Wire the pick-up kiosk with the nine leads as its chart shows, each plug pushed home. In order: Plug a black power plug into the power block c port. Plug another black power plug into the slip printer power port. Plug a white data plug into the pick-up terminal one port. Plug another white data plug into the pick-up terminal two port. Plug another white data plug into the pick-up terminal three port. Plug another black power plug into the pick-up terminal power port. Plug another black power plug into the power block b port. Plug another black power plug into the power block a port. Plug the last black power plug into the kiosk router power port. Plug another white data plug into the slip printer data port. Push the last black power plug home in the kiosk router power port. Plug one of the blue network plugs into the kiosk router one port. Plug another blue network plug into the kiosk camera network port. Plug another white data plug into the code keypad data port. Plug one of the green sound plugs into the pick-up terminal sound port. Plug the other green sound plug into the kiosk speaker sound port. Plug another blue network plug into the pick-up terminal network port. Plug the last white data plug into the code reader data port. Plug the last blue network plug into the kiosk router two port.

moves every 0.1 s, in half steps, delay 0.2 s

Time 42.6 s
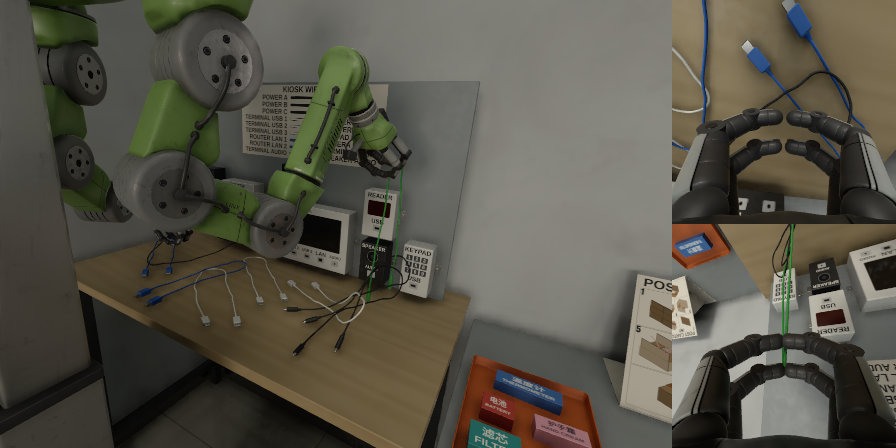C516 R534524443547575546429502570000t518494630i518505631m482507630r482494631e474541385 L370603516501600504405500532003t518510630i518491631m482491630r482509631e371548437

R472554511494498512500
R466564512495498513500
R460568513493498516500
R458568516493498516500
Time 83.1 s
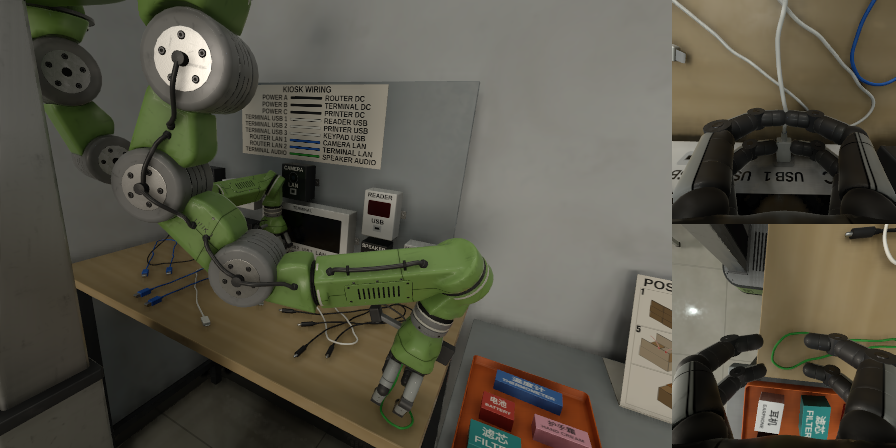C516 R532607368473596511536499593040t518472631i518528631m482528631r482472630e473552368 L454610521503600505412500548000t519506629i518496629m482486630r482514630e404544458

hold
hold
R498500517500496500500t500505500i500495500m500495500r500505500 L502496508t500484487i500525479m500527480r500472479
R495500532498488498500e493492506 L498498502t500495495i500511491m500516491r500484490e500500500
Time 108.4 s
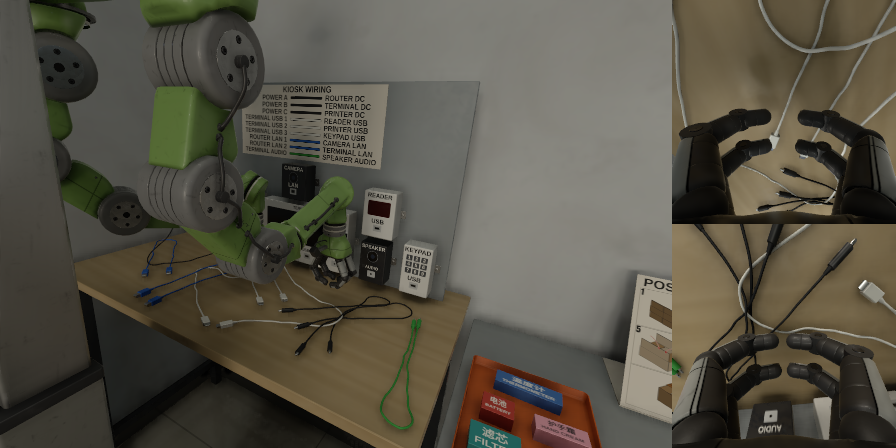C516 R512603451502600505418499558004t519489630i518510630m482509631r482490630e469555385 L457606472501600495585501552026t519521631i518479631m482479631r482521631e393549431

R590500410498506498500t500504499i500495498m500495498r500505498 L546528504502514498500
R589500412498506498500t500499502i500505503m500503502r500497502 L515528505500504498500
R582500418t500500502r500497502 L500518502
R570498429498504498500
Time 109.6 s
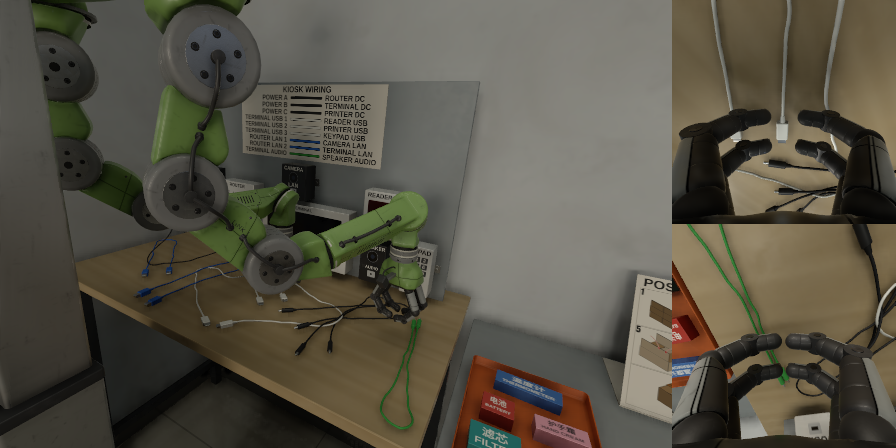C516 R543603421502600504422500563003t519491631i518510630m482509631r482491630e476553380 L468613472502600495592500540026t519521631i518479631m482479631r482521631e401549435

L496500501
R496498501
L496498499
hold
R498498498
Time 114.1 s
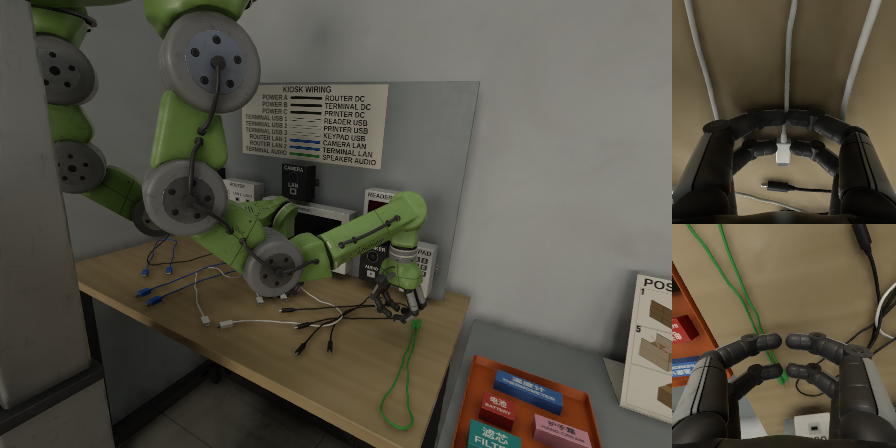C516 R543603421503600504422500563003t519491631i518510630m482509631r482491630e476555380 L468622472502600495592500539000t519507629i518495629m482486629r482514629e401552435

L498458500
L498458498t500481484
L498464498m500530477
L498478498i500529474r500470477
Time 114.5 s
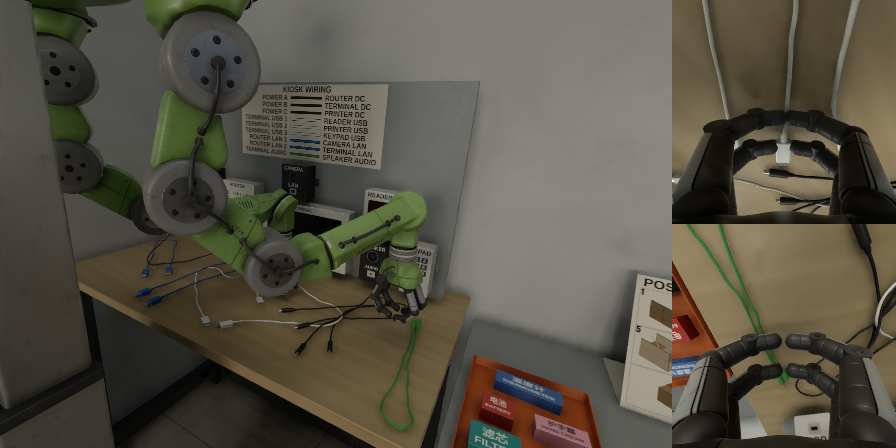C516 R543603421503600504422500563003t519491631i518510630m482509631r482491630e476555380 L468614472502600495592500540000t518507630i518495630m482486629r482514629e401551434

hold
hold
hold
L487496497500488500500t500480484
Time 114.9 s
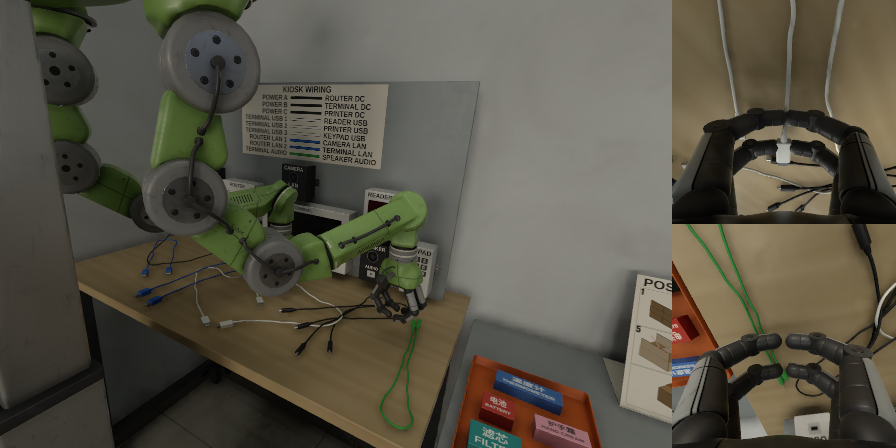C516 R543603421503600504422500563003t519491631i518510630m482509631r482491630e476555380 L468611472502600495592500540000t519507630i518495630m482486630r482514630e401550434

L474496494500472500500
L465494500500448500500
L463494510502426500500
L474494520502414500500
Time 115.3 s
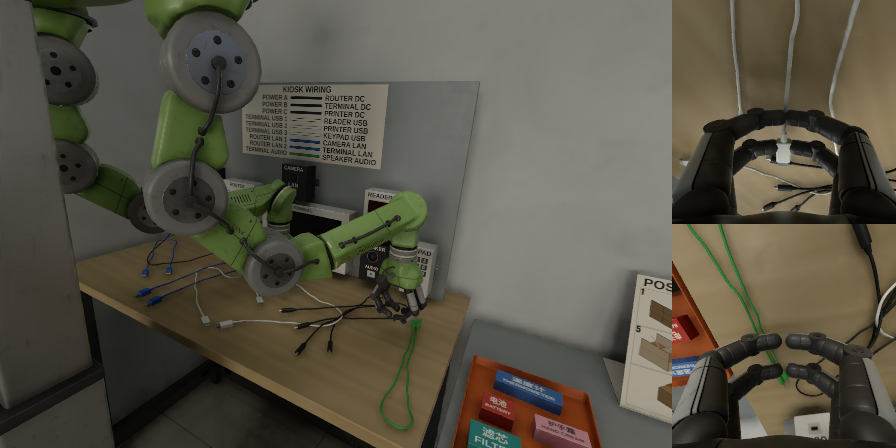C516 R543603421502600504422500563003t519491631i518510630m482509631r482491630e476555380 L464610471503600496582500557000t519507630i518495630m482486630r482514630e397551433

L485498526500410502500
L498496527498408502500
L503498522500408500500
L507496521500410500500
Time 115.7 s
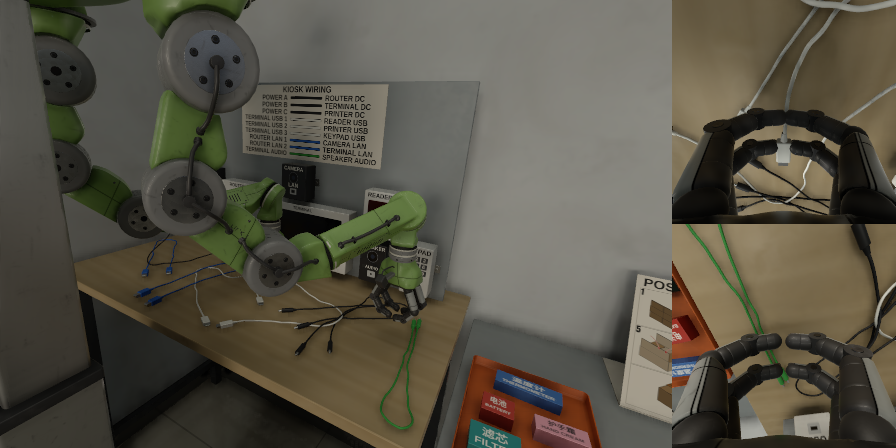C516 R543603421503600504422500563003t519491631i518510630m482509631r482491630e476555380 L460610476504600499539500592000t519507630i518495630m482486630r482514630e395553433

L508498519500410502500
L513496520500408502500
L516498523500408500500
L519496529500408500500
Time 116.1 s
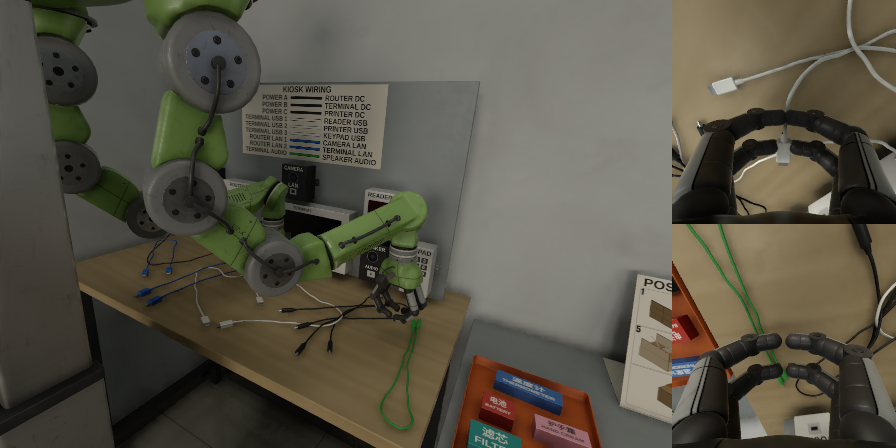C516 R543603421503600504422500563003t519491631i518510630m482509631r482491630e476555380 L462610480503600501474500596000t519507630i518495630m482486630r482514630e399554436

L522498534500412500500
L525498546500430500500
L527498555500454498500
L528498561502478498500
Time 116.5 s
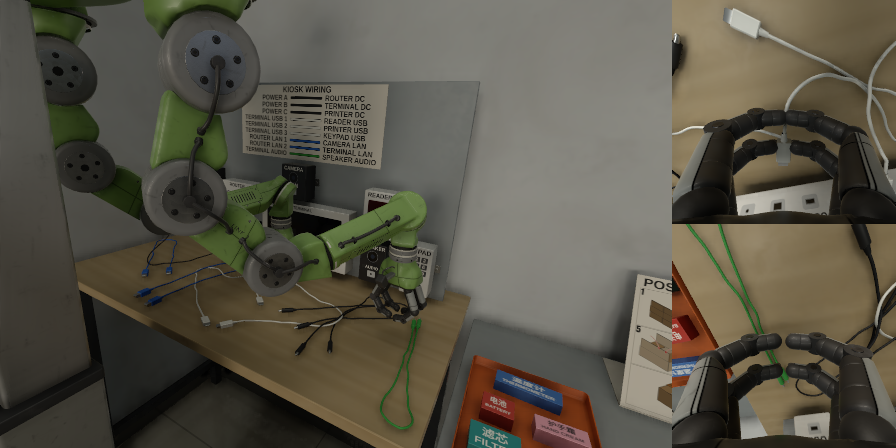C516 R543603421503600504422500563003t519491631i518510630m482509631r482491630e476555380 L467609487501600502421500561000t519507630i518495630m482486630r482514630e405551442

L526498560i500529474
L521498548
L514500534502500500500
L506500517
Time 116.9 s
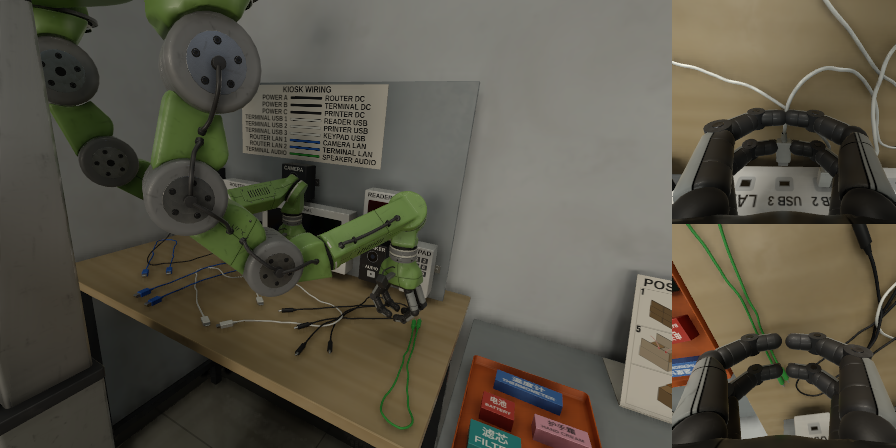C516 R543603421503600504422500563003t519491631i518510630m482509631r482491630e476555380 L474609500501600502412500548000t519507630i518496630m482486630r482514630e413545451

hold
hold
L498498498500500498500
hold
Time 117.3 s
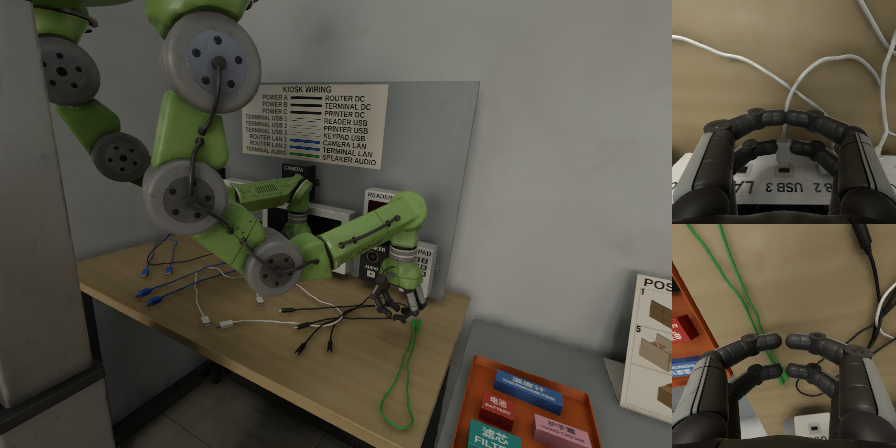C516 R543603421503600504422500563003t519491631i518510630m482509631r482491630e476555380 L475610503501600503412499548000t519507630i518496630m482486630r482514630e415544452

hold
hold
L497500503
L497500507
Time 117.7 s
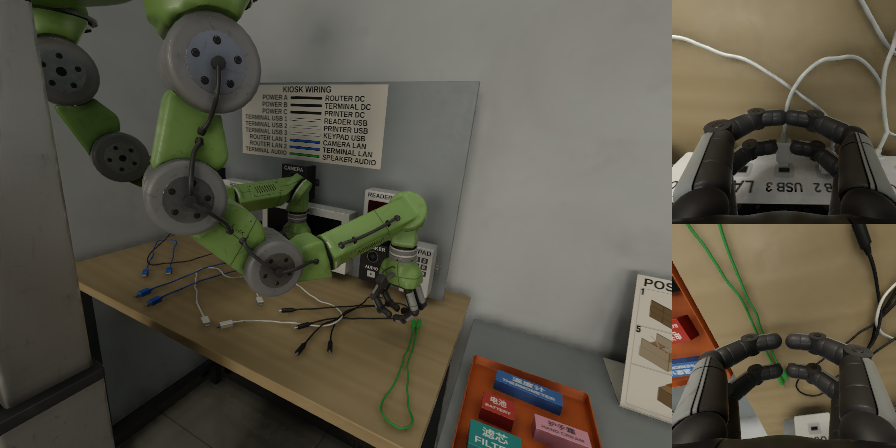C516 R543603421503600504422500563003t519491631i518510630m482509631r482491630e476555380 L475610503501600502412500548000t519507630i518496630m482486630r482514630e415544452

L500498508
L502498508
L502498508
L501498506
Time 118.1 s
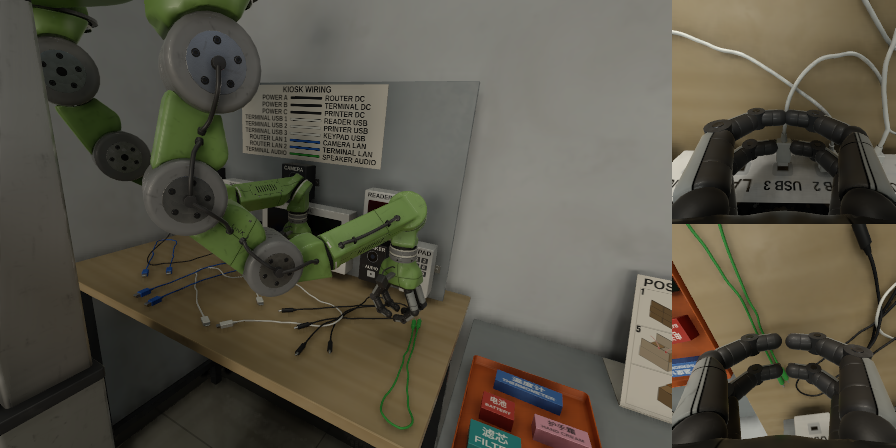C516 R543603421503600504422500563003t519491631i518510630m482509631r482491630e476555380 L476610505502600502412500548000t519507630i518496630m482486630r482514630e416542454

L501498506502500500500
L502496508503500497500
L502496508505500497500
L503496512505500497500
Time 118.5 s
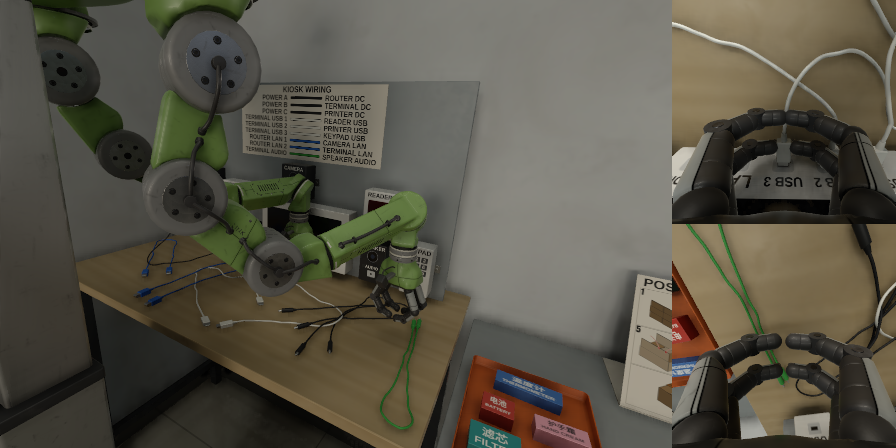C516 R543603421503600504422500563003t519491631i518510630m482509631r482491630e476555380 L477610506502600503412500548000t519507630i518496630m482486630r482514630e416542454

L505494513
L506492515
L506492517
L508492519
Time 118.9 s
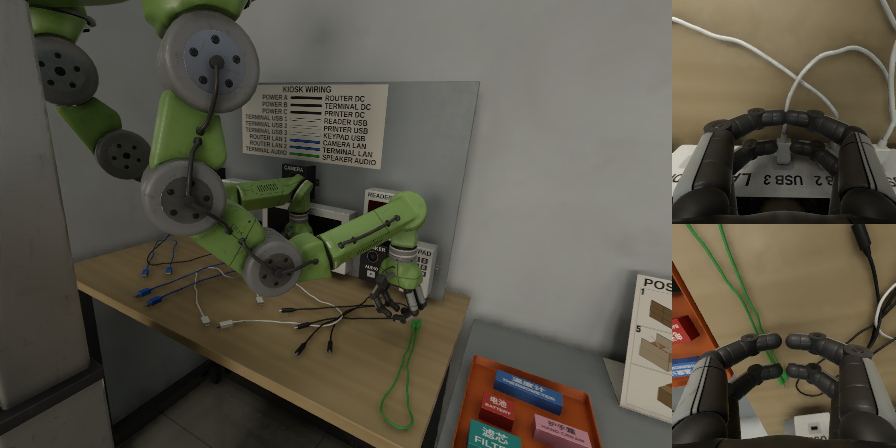C516 R543603421503600504422500563003t519491631i518510630m482509631r482491630e476555380 L477610507503600505412500548000t519507630i518496630m482486630r482514630e417542455

hold
hold
hold
L505492513
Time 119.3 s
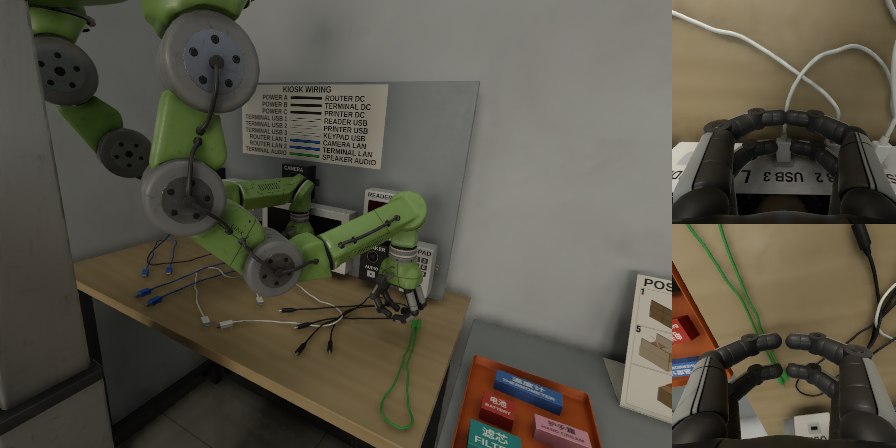C516 R543603421503600504422500563003t519491631i518510630m482509631r482491630e476555380 L477610508503600505412500548000t519507630i518496630m482486630r482514630e417541455

L506492515
L506490517
hold
L508490519
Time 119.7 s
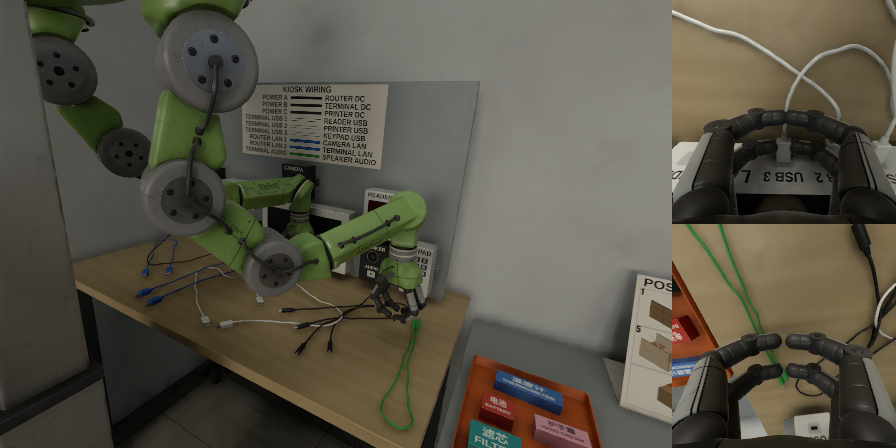C516 R543603421503600504422500563003t519491631i518510630m482509631r482491630e477555380 L477610508503600505412500548000t519507630i518496630m482486630r482514630e418540456

hold
hold
R509500494 L502494508
R523500483 L498498502t500487489i500520483m500523484r500476484
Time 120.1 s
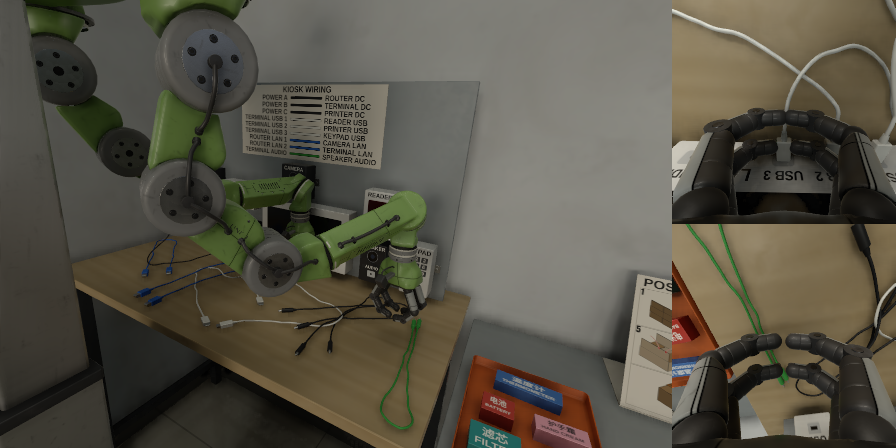C516 R543603421503600504422500563003t519491631i518510630m482509631r482491630e477555380 L478610508503600505412500548000t519507630i518496630m482486630r482514630e418540456

R540500468 L498498500t500501497i500501495m500508495r500492495
R550500458 L498498500t500512500i500486500m500495500r500504500
R544498461 Lt500513501i500485501m500493501r500506501
R529498473 Lt500513502i500483502m500492501r500507501
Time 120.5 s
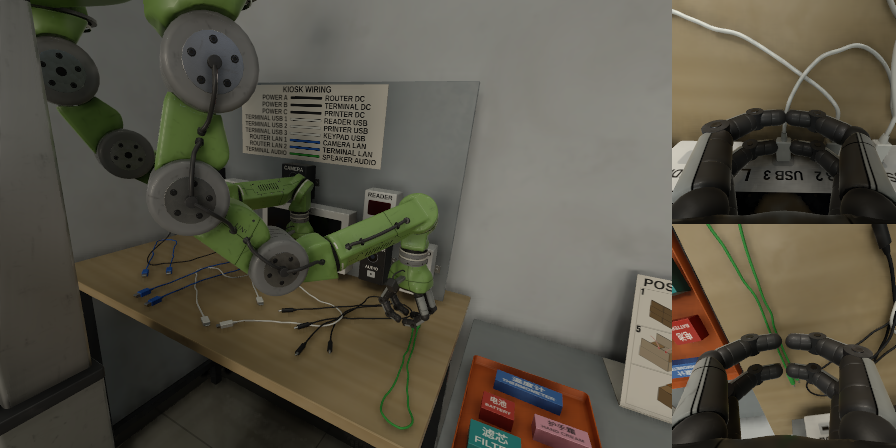C516 R551603415502600504422499563003t519491631i518510630m482509631r482491630e481554380 L478610508503600505412500548001t519510629i518493628m482486629r482515629e417542455

R511496485 Lt500505501i500492501m500495501
R501496494 L495496497t499500500i500498500m500499500
L493486495t500498500m500501500
L491478490i500502500
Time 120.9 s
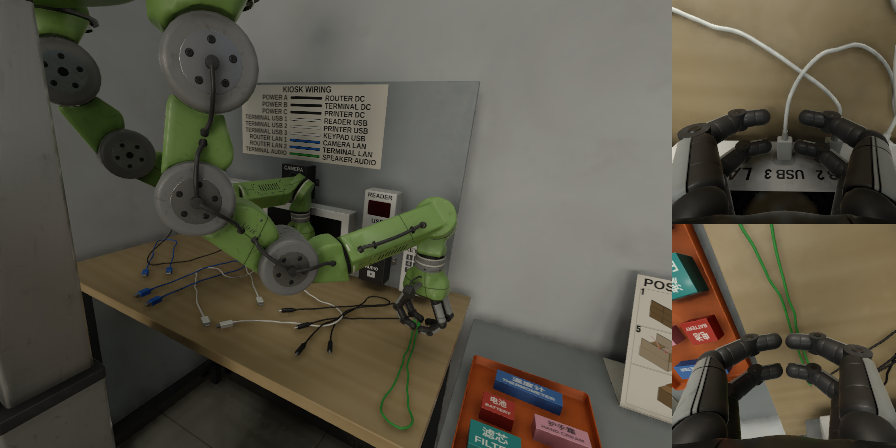C516 R555603411502600504422499563003t519491631i518510630m482509631r482491630e483553379 L478610508503600506412500548027t518521631i518478630m482479631r482520630e417542455

L487474480r500500501
L483474469500504500500r500499500
L471482453500520500500
L464490443500540502500
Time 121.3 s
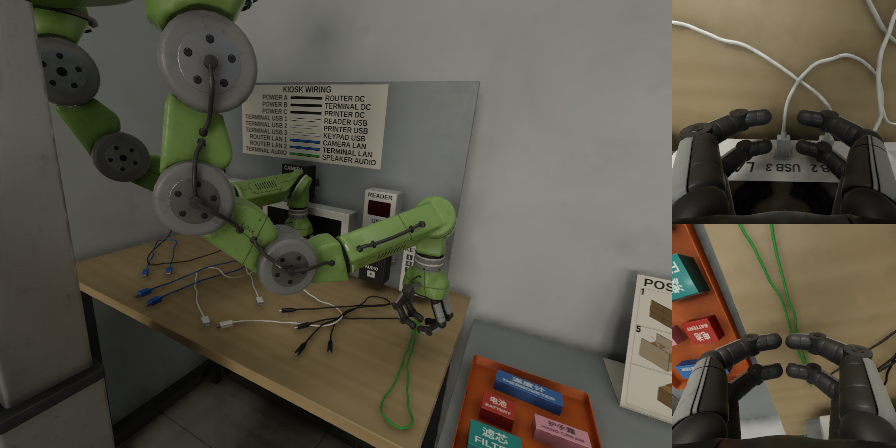C516 R555603412502600504422500563003t519491631i518510630m482509631r482491630e483553379 L476605505504600506413500549024t519520631i518480630m482480630r482521631e414544452

L462496443500564502500
L467498452498582502500t500498500i500502500m500503500r500497500
L471500462498590502500t500496500i500505500m500505500r500495500
L476500468498592500500t500496500
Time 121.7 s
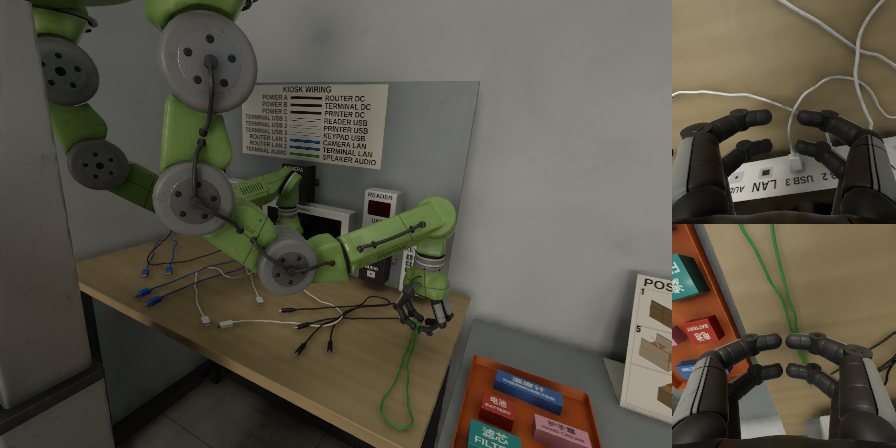C516 R555603411502600504422500563003t519491631i518510630m482509631r482491630e483553379 L469604493505600504441500580023t519519631i518481630m482480630r482520630e405550443

L481500471498592500500t500496500i500505500m500505500r500495500
L484500475500592502500t500497500i500505500m500505500r500495500
L486500476500590502500t500497500i500505500m500505500r500495500
L490500476500590500500t500497500i500504500m500504500r500495500
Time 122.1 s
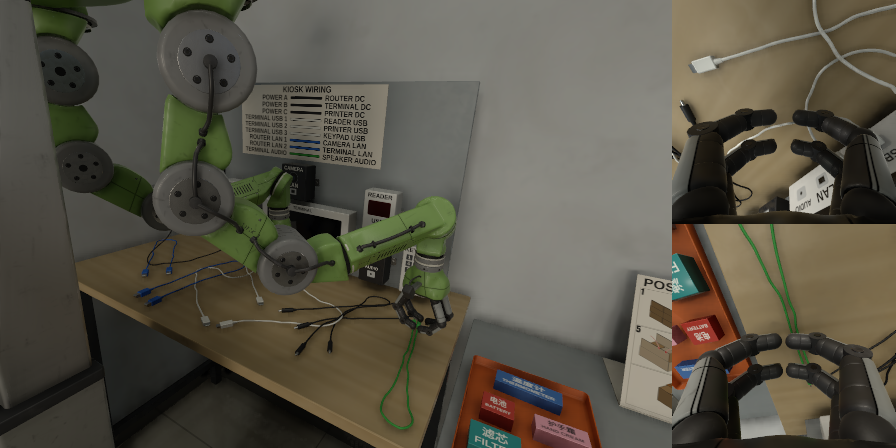C516 R555603412502600504422500563003t519491631i518510630m482509631r482491630e483553379 L465604487506600500503500600012t519515631i518486630m482486631r482514630e401551440

Re500502502 L492500475500592500500t500496500r500497500e496486493
L494500475500592502500t500499499i500503499m500503499r500497499
L498500474500592502500t500494496i500510494m500510494r500490494
L500502473500592500500t500499499i500502499m500502499r500498499
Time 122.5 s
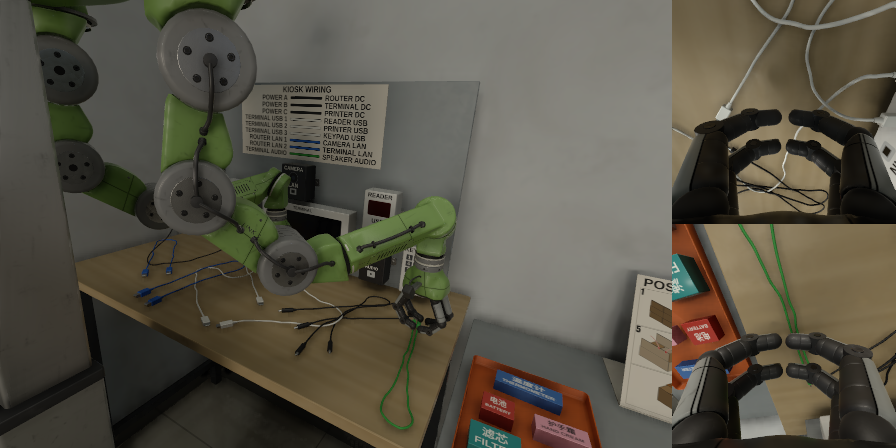C516 R555603412503600504422500563003t519491631i518510630m482509631r482491630e483553380 L464604482504600497564500576005t519511631i518490630m482490630r482510630e400548438

L504500470500590500500t500495498i500506497m500506497r500493497
L507500468500590500500t500501502i500496503m500497502r500503502
L510500465500592500500r500503502
L511502460500592500500m500497502
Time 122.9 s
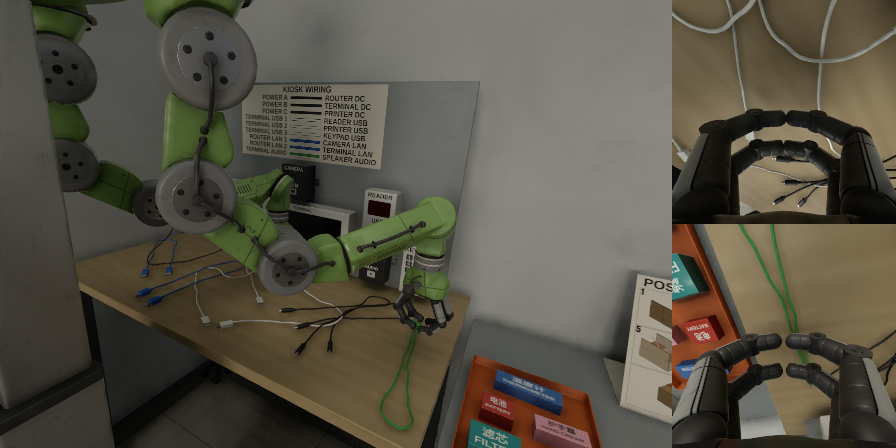C516 R555603411503600504422500563003t519491631i518510630m482509631r482491630e483553380 L465604476501600495598500520000t519508629i518494628m482493629r482506629e400547436

L515502458500590500500i500498501
L521502456500590500500t500503500i500496500m500497500r500503500
L524502453500590500500t500508500i500491500m500492500r500509500
L530502450500592498500t500509500i500491500m500491500r500509500
